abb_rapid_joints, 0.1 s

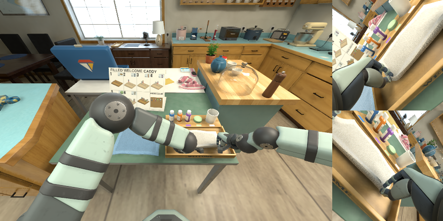R joints 142 58 25 129 41 22 -35, 454 -284 837, 0 0 -100, 100 2 0, 0, tips 12 31 104, 14 45 104, 6 38 53, -8 36 47. L joints 122 -14 58 102 61 10 24, 456 -70 830, -1 1 -100, -100 1 1, 0, tips 6 -41 101, 16 -46 104, 5 -38 52, -9 -36 46. Torso joints 635. Base. Head 0 42. Camera 137 -2 1374, 74 0 -67, 0 -100 0
T_ROB_R: MoveAbsJ [142.0,57.7,25.2,129.3,40.7,22.5,-34.9], vmax, fine, tool0;
T_ROB_R: g_MoveTo 0.0;
T_ROB_R: Set_thumb [12.1,31.1,104.1];
T_ROB_R: Set_index [13.9,44.6,104.2];
T_ROB_R: Set_middle [5.5,37.8,52.7];
T_ROB_R: Set_ring [-8.4,36.1,46.9];
T_ROB_L: MoveAbsJ [122.4,-13.9,58.4,102.0,60.8,10.3,24.0], vmax, fine, tool0;
T_ROB_L: g_MoveTo 0.0;
T_ROB_L: Set_thumb [6.2,-40.6,101.3];
T_ROB_L: Set_index [15.8,-46.0,104.4];
T_ROB_L: Set_middle [5.2,-37.8,52.3];
T_ROB_L: Set_ring [-9.1,-36.3,46.3];
Set_torso [634.5];
Set_base [0.0,0.0,0.0];
Set_head [0.0,42.0];

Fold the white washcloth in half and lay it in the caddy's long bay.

T_ROB_R: MoveAbsJ [142.2,57.8,25.1,129.4,40.8,22.5,-34.9], vmax, fine, tool0;
T_ROB_R: Set_thumb [14.1,45.1,98.0];
T_ROB_R: Set_index [15.9,33.6,99.2];
T_ROB_R: Set_middle [5.5,37.8,54.7];
T_ROB_R: Set_ring [-8.4,35.1,48.9];
T_ROB_L: MoveAbsJ [122.3,-14.0,58.3,102.0,60.8,10.2,24.0], vmax, fine, tool0;
T_ROB_L: Set_thumb [13.2,-47.6,98.3];
T_ROB_L: Set_index [15.8,-35.0,99.4];
T_ROB_L: Set_middle [5.2,-36.8,54.3];
T_ROB_L: Set_ring [-8.1,-35.3,48.3];
Set_head [0.1,42.0];
